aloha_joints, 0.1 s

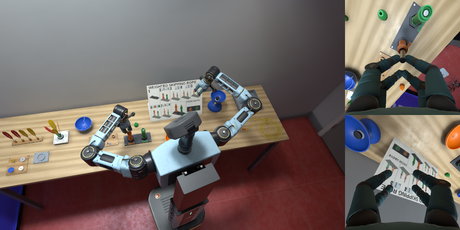R joints 99 75 -86 105 -87 86 97, 492 -345 322, 24 10 -97, -39 92 0, 42, tips 19 -29 131, 19 29 131, -19 29 131, -19 -29 131. L joints 69 53 -73 106 -102 93 -111, 461 220 185, -1 0 -100, -95 -31 1, 7, tips 19 11 130, 19 -11 131, -19 -6 130, -19 4 130. Torso joints 768. Base. Camera -336 275 1541, 49 -25 -84, -39 -92 4
[1.200, 0.931, -1.277, 1.857, -1.777, 1.623, -1.934, 0.06, 0.019, 0.011, 0.130, 0.019, -0.011, 0.131, -0.019, -0.006, 0.130, -0.019, 0.004, 0.130, 1.725, 1.315, -1.501, 1.839, -1.515, 1.508, 1.701, 0.38, 0.019, -0.029, 0.131, 0.019, 0.029, 0.131, -0.019, 0.029, 0.131, -0.019, -0.029, 0.131, 0.768, 0.000, 0.000, 0.000]

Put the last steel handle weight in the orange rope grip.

[1.201, 0.929, -1.281, 1.863, -1.789, 1.624, -1.926, 0.00, 0.019, -0.005, 0.122, 0.019, 0.017, 0.114, -0.019, 0.019, 0.115, -0.019, -0.019, 0.114, 1.725, 1.315, -1.501, 1.840, -1.515, 1.508, 1.701, 0.37, 0.019, -0.029, 0.131, 0.019, 0.029, 0.131, -0.019, 0.029, 0.131, -0.019, -0.029, 0.131, 0.768, 0.000, 0.000, 0.000]
